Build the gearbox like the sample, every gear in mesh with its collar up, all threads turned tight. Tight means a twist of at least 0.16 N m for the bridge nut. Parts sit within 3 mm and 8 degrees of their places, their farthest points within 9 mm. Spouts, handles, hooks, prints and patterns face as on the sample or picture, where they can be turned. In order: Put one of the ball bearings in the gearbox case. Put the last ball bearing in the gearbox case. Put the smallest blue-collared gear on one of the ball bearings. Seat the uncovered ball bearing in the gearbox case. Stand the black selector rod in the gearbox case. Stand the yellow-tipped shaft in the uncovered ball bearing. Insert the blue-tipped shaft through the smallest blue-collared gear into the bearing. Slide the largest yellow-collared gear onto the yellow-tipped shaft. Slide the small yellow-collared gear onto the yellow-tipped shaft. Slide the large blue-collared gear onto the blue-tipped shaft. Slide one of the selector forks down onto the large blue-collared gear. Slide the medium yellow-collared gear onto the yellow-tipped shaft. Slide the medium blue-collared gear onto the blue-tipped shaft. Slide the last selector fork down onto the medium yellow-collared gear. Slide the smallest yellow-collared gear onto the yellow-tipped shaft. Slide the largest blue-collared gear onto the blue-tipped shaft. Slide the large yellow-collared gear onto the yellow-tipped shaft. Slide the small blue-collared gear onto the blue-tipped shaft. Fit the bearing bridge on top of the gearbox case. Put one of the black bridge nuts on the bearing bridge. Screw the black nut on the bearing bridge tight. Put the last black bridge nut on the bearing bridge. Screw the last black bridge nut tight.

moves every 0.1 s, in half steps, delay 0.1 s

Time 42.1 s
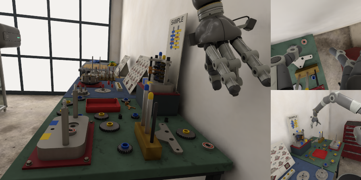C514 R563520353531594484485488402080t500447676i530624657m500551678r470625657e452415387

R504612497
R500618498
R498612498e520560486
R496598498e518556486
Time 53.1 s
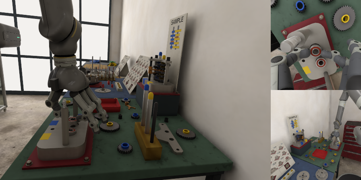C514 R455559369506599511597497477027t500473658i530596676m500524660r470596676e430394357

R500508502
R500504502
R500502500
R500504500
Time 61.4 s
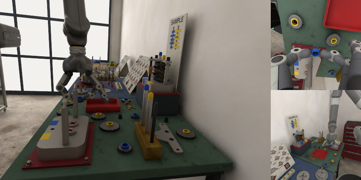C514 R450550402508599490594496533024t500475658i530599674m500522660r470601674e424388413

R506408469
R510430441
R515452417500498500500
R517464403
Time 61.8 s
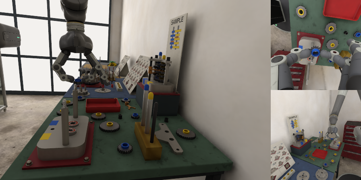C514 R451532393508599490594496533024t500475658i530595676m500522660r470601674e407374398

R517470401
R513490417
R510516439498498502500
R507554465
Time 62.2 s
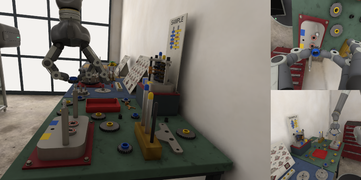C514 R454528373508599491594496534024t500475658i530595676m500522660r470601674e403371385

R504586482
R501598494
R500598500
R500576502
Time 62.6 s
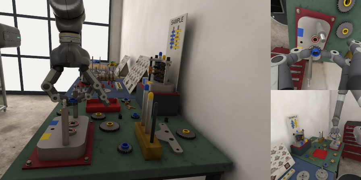C514 R455547369506599490594497534024t500475658i530595676m500522660r470601674e421381384

R500548502
R498522500
R498506500500500498500
hold
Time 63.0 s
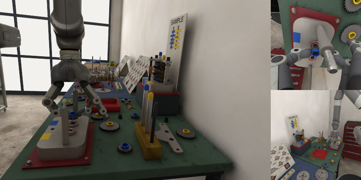C514 R455556369507599490594497535024t500475658i530595676m500522660r470601674e433391387

hold
R500510500
R500520500
R500518500
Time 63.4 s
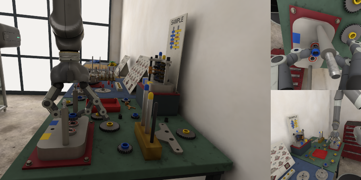C514 R455558369507599490594497534024t500475658i530595676m500522660r470601674e434391387

R500512500
R500506500
hold
hold
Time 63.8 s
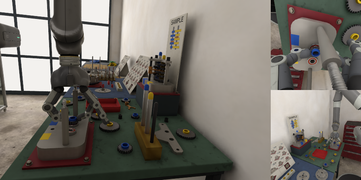C514 R455560369507599490594496534024t500475658i530595676m500522660r470601674e437394388

hold
Rt500507496i500499501m500490495
Rt500502499i500500501m500496499
R500498500t500499500i500500499m500501500
R500496500t500498500i500500499m500502500
Rt500496500m500504500
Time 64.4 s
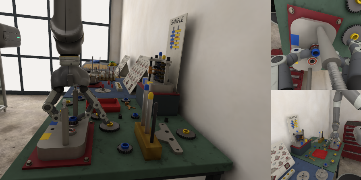C514 R455560369508599490594496534024t500475658i530595676m500522661r470601674e436394388

R500496500t500492500i500509496m500508500r500507496
R501490496500502500500t500494500i500517491r500513491
R502486488502508500500t500506500i500528482m500495500r500523483
R503488474508520503500t500506499i500521486m500494498r500517487
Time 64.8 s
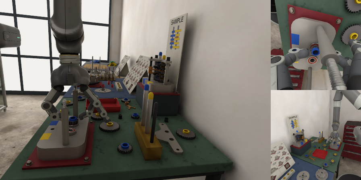C514 R455558369508599490594496534036t500469658i530602672m500528660r470606671e435393387

R507494461512532504500t500506500i500514489m500497500r500512490
R509500449512538502500t500501500i500505496m500499499
R508504451512538502500t500503499i500499502m500494498r500498502
R504506466510528501500t500501500i500501499m500497500r500501499
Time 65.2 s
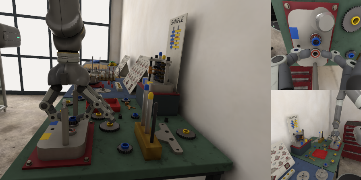C514 R456557361504600495599496512026t500475658i530623658m500524660r470623658e432392371

R503506480506516499500t500500499m500499500r500501500
R501504492t500504498i500497503m500495498r500497502
R502502498t500501500i500501499m500499500r500501499
R502500500500500500500t500503499i500496503m500494498r500496503
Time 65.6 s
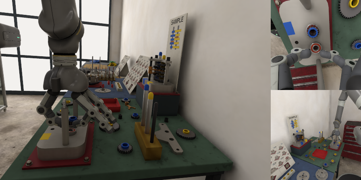C514 R457558356504600500600496498021t500476657i530624658m500520659r470624658e431393361

R500500500t500500501i500501499m500502502r500503498
Ri500503497
R498506500t500500501i500507494
R500512500
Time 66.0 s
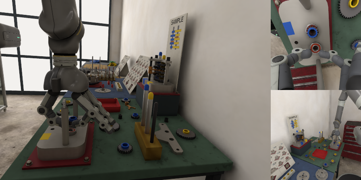C514 R457558356504600500600496498017t500478657i530620662m500518659r470624657e431393361

R500512500
R500510500
R500508502
R500508502
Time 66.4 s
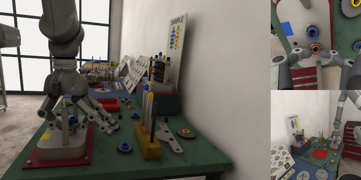C514 R457561356504600500600496498018t500478657i530625657m500520660r470625657e433395361

R502508502
R503508504t500499502
R503508506t500498503
R501510506m500501501
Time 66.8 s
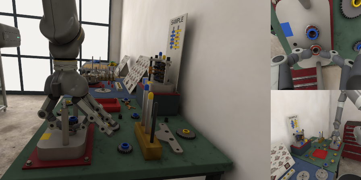C514 R457561356504600499600496498017t500479656i530625657m500519659r470625657e434396361

Rt500497504
hold
Rt500496505m500502502
hold
Rt500495506
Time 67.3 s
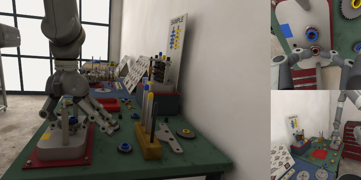C514 R457561357503600499600497498016t500480656i530625657m500519659r470625657e434396362

R501508504m500502502
R501508506t500494506
R501510506m500502502
R501510506t500494505m500502502
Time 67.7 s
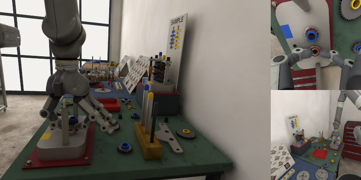C514 R458561357503600499600497498018t500479657i530625657m500520660r470625657e434396363

hold
Rt500494505
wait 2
R500510502502500500500t500494505
hold
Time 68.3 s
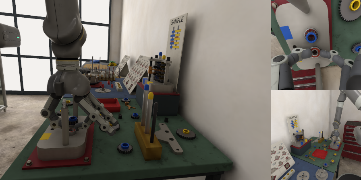C514 R458561358504600499600496498018t500478658i530625657m500520660r470625657e434396363

R500504500m500502501
R500496500
R497492496t500494504m500501500
R492492485m500499499
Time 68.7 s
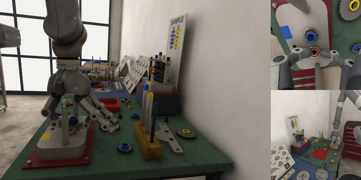C514 R458560358503600500600497498021t500477660i530625657m500521661r470625657e433395363

R494494483t500498501
R497498492t500502498
Rt500504496
Rt500505496
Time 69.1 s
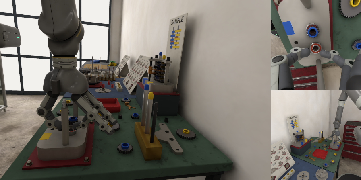C514 R457559355503600500600497498025t500473662i530625657m500521660r470625657e431394360

hold
R501500496t500501498m500499499
R501500492t500502498i500499501m500495498r500499501
R501502492t500502500i500500499m500497500r500500499
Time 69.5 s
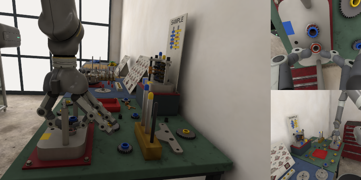C514 R457559355503600500600497498020t500477658i530625657m500521660r470625657e431394360

Rt500501499i500499500m500497499r500499500
R500504500t500505498i500497503m500493497r500497503
R500506500t500501500i500503497m500499500r500503497
R500508500t500503499i500502498m500495498r500502498
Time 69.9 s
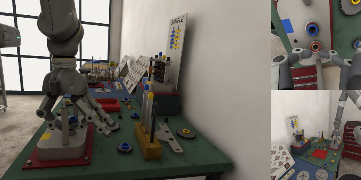C514 R457560354503600500600497498014t500479657i530620661m500516659r470620661e431395359

R500508500t500500501i500504496m500503502r500504496
Rt500500501
R502502502
R502504502
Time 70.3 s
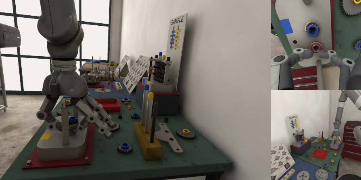C514 R457561354503600500600497498011t500481656i530624658m500515659r470623658e432396359

Rt500499502m500502501
Rm500503502
Rt500499503
hold
R502506502m500503502
R501508504m500503502
R501512504t500498503
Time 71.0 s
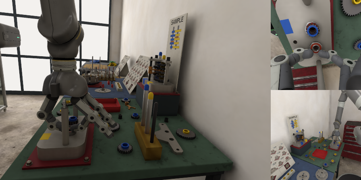C514 R457561354503600500600497498011t500482657i530625657m500516659r470624657e433396359

R501516504
R503514504
R503518504t500497503
R503520504
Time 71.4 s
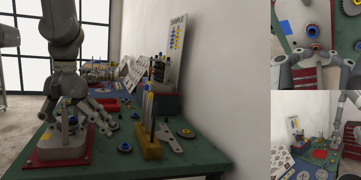C514 R457562355503600500600497498013t500481657i530625657m500517659r470624657e434396360

R501522504
R501524504t500499502i500499501m500499501r500499501
Rt500502500i500495504m500495499r500495504
Rt500505499i500493506m500491497r500493506
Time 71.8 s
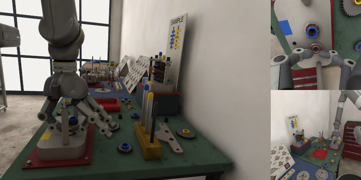C514 R457562355503600500600497498013t500481656i530624657m500518658r470624657e434397360

Rt500507498i500492506m500488495r500492506
Rt500504501i500492506m500492498r500492506
R502510502t500500503i500492506m500498501r500492506
R502500500t500497505i500492505m500502503r500492505
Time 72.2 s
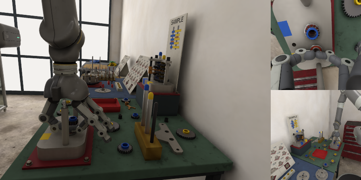C514 R457564355503600500600497498000t500488651i530616663m500508653r470616664e435398360

R502494500t500496505i500492505m500504504r500492505
R500488500t500495504i500492505m500505503r500492505
R498488500t500493504i500513491m500508504r500513491
hold
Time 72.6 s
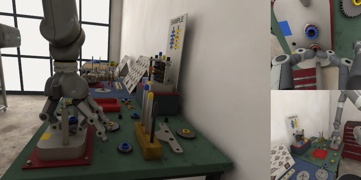C514 R457562355503600500600497498002t500485655i530607670m500511657r470607670e433396360

Rt500497502i500515489r500515489
Ri500508493r500508493
hold
hold
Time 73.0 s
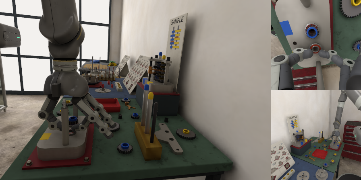C514 R457561355503600500600497498013t500481658i530622659m500517660r470622659e433396360

hold
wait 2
R500498500t500497500m500503500
hold
R500498500
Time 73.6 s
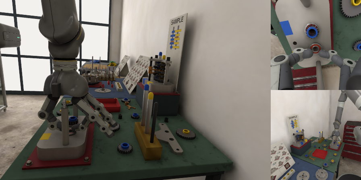C514 R457561355503600500600497498014t500480658i530624657m500518660r470624657e433396360

R500498500t500498500
R500498500
R500496500
R500486500
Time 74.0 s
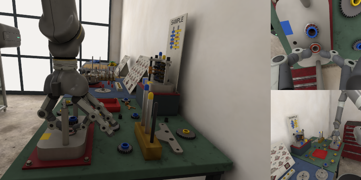C514 R457560355503600500600497498019t500478658i530624657m500520660r470624657e432395360

R500476500
R498470500
R500472500
R500484502
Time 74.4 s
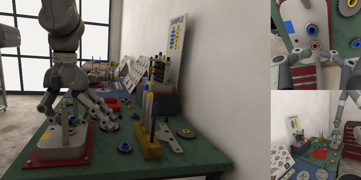C514 R457556355504600500600496498019t500478658i530624657m500520660r470624657e429391360

R500494502
hold
hold
Rm500501500
Rt500492508m500509507
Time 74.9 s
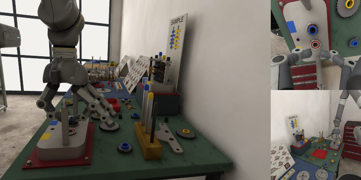C514 R457553355503600500600497498019t500478658i530624657m500520660r470624657e427390361

Rt500473518m500530518
Rt500448520m500548519
Rt500442512m500555511
Rt500456503
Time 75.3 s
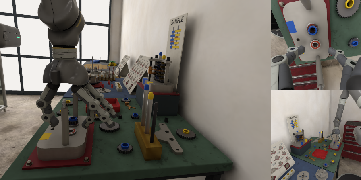C514 R457554355503600500600497498086t500446678i530624657m500556680r470624657e427390361

Rt500475498m500526497
Rt500486497
hold
Rt500501498m500496499
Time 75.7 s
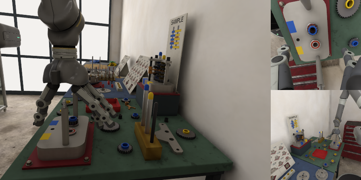C514 R457554355503600500600497498152t500410677i530624657m500590678r470624657e427390361

R500494500t500511499m500488500
R500488500m500488500
R500478500t500510499m500489500
R500466500t500508499m500489499
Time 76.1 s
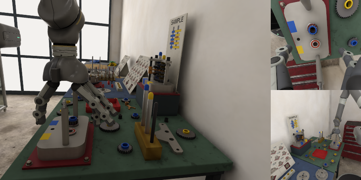C514 R457552355503600500600497498136t500419676i530624657m500578678r470624657e426389361

R500454500t500507500m500489500
R500444500t500506500m500489500
R504438501t500507500m500488500
R508438499t500507500m500488500
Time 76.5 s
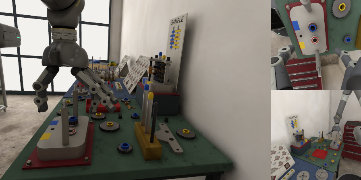C514 R457541355504600500600496498115t500426676i530624657m500565678r470624657e417382363

R518446498500500500500t500508500m500488500
R529458498t500508500m500488500
R541472497500498500500t500509500m500488500
R551480497t500509500m500488500
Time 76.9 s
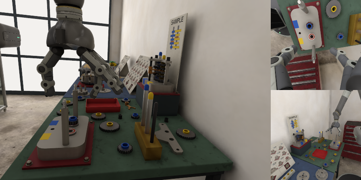C514 R462529355504600500600496498093t500434676i530624657m500551678r470624657e409376366

R561488496500498498500t500510500m500488500
R569492495t500510500m500488500
R573494495500498498500t500510500m500488500
R573494495500496498500t500509500m500488500
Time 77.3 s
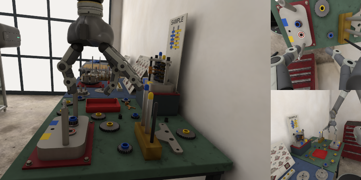C514 R476527354505600500600495500069t500445676i530624657m500537678r470624657e413379365

R571496495501496496500t500511500m500488500
R571496495t500512500m500489500
R573494495501498496500t500512500m500495500
R573494495t500512500m500496500
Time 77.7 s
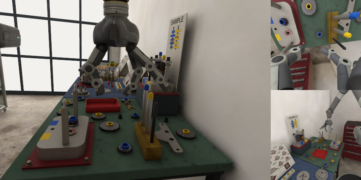C514 R493526353506600500600494502044t500456676i530624657m500523678r470624657e420384364

R571494495498498498500t500513500m500498500
R569494495498498498500t500513500
R565496496501498496500
R555500495501498496500t500504498i500499502m500493498r500499502
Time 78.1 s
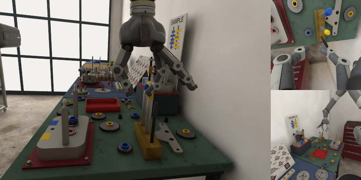C514 R509524352507600500600493503027t500470676i530624657m500521678r470624657e428390363

R543502497t500504499i500501500m500499500r500501500
R533506498t500505498i500499501m500495498r500499501
R518508498t500509498i500495505m500490496r500495505
R506508499500498498500t500499500i500499500m500501500r500499500
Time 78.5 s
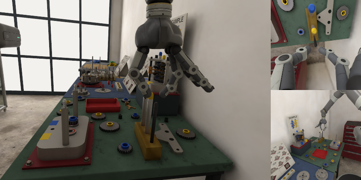C514 R518526351508600500600492504018t500475675i530623658m500517677r470623658e434396362

Rt500502499i500501499m500497499r500501499
Rt500499502i500504496m500508503r500504496
R500500500t500500501
hold
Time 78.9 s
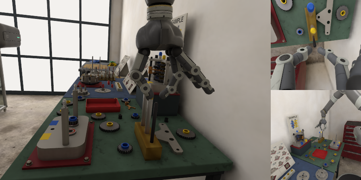C514 R518526351509600501599491505015t500477675i530623658m500516677r470623658e434397362

R500502500
R500510502
R500520502
R500532502498502500500
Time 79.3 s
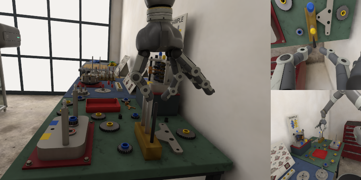C514 R518528351509600501599491505019t500477676i530624657m500520678r470624657e435397362

R500540500
R500536502500500500500e511518489
R500526502t500503500m500496500
R498516498t500504500m500495500
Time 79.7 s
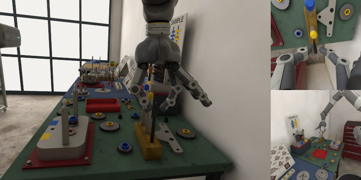C514 R518536352509600500600491504019t500477676i530624657m500520678r470624657e438401361

R498510500m500495500
R500506500t500504500m500495500
Rt500504500m500495500
Rt500504500m500495500
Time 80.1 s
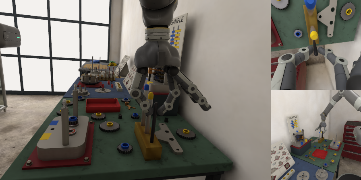C514 R518538351509600500599491504009t500481675i530624657m500514678r470624657e439402360

Rt500499500m500499499
Rt500507497i500497503m500486494r500497503
Rt500516492i500494505m500474486r500494505
Rt500523489i500493506m500466481r500493506
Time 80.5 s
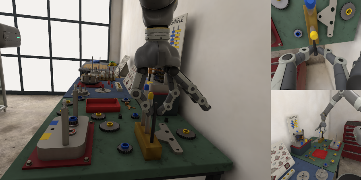C514 R518538351509600500599491504006t500482675i530624658m500511678r470623658e439402360

Ri500492506m500468482r500492506
R500496502i500492506r500492506
R500486500i500492506r500492506
R500472500i500492505r500492505
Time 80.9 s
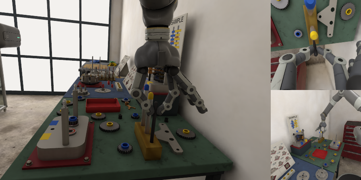C514 R518537352509600500599491504003t500484675i530614665m500511677r470614665e439402360

R500454500i500492505r500492505
R498440500i500492505r500492505
R496440501500498500500i500492505r500492505
R488450502500494500500i500492505r500492505
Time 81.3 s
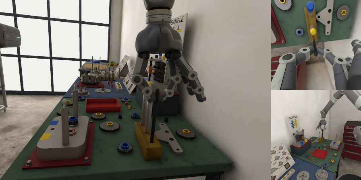C514 R518527351509600500599491505003t500484675i530605671m500511677r470605671e435397361

R465468506500484500500i500493504r500493504
R436482508500470500500
R410494511500460500500
R393502514500452502500
